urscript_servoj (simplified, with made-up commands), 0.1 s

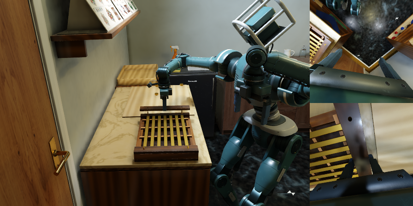R joints 78 74 -79 114 87 -91 -110, 398 -344 93, 0 0 -100, -50 -87 0, 43. L joints 122 57 -94 102 -68 108 -132, 410 281 300, -1 0 -100, 0 100 0, 110. Torso joints 377. Base. Camera 1077 848 708, -42 -82 -39, -88 48 -4
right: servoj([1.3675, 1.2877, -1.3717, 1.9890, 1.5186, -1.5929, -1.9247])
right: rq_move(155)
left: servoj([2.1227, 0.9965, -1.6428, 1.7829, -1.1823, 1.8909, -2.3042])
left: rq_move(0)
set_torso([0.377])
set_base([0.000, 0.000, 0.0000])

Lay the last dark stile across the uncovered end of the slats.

right: servoj([1.3477, 1.2899, -1.3801, 1.9933, 1.5031, -1.5708, -1.9216])
right: rq_move(178)
set_base([0.000, 0.000, 0.0001])
